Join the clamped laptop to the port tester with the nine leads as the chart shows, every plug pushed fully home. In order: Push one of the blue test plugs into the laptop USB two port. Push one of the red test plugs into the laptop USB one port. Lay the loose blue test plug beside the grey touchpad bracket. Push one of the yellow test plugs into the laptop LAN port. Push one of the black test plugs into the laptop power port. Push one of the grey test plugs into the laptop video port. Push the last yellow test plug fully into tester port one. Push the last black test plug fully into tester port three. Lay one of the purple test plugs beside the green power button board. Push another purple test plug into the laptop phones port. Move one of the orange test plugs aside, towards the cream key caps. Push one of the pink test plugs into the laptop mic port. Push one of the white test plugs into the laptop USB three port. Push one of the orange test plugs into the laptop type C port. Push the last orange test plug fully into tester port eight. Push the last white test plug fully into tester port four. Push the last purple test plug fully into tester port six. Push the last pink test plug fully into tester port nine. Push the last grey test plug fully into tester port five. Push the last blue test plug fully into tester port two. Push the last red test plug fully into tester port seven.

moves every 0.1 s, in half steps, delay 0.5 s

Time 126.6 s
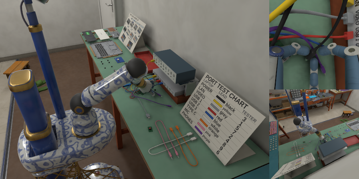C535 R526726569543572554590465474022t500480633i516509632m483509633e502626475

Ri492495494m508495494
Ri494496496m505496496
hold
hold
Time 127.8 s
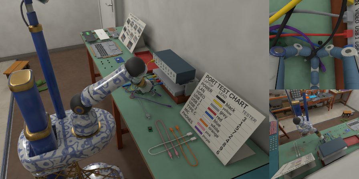C535 R526724567542573554591466476012t500484633i511508632m490508631e500623473

R502490458481480511500i494494495
R504488465484484508500
R502488468484486508500t500508495
R499498459478482508500
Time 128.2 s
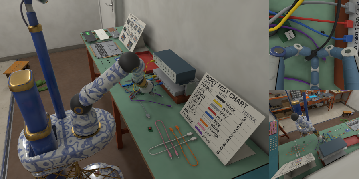C535 R525722559535578552594469484011t500484633i511508632m491508631e493614471

R501500450473478509500
R502504446469474511500
R504506442467474510500
R507512442467474507500
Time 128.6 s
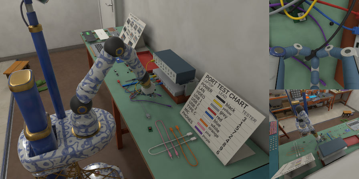C535 R525721550523586546597475500010t500484633i510508631m492508631e475602486

R507518445468474505500
R508524451469476504500
R509530456470478502500i495495496m503494497
R507530468479484501500
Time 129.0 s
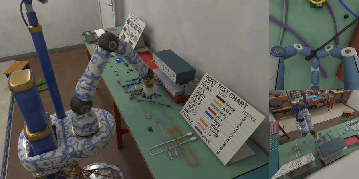C535 R524720540510594533597483519010t500484633i510508631m492508631e469601494

R505530484489490501500
R502522494
hold
R500502500498500499500
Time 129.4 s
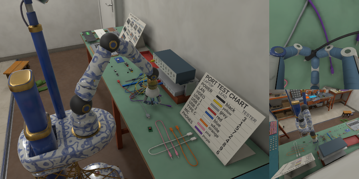C535 R526724528502599514592493539010t500484633i510508631m492508631e470604499

R500500500
hold
hold
R503498492
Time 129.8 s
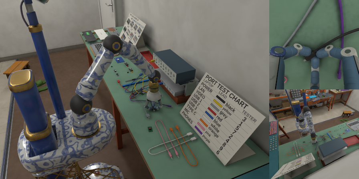C535 R527729523500600504589499546010t500484633i510508631m492508631e473608503

R506498482
R512498471i495494496m502493497
R516500464
R516500464
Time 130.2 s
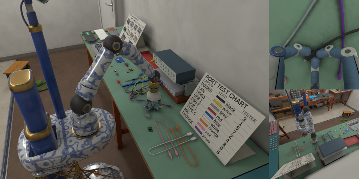C535 R527730523500600503589498546010t500484633i510508631m492508631e473608503

R513502470
R509502479
R505502491
hold
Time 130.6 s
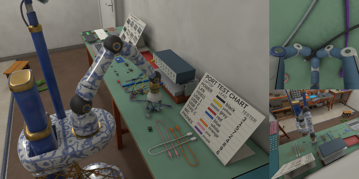C535 R528729520500600503589498546010t500484633i510508631m492508631e474607501

hold
Rt500506496i497496497m502496498
Rt500502499i499499499m500498499
Rt500499500i501500500m499500500
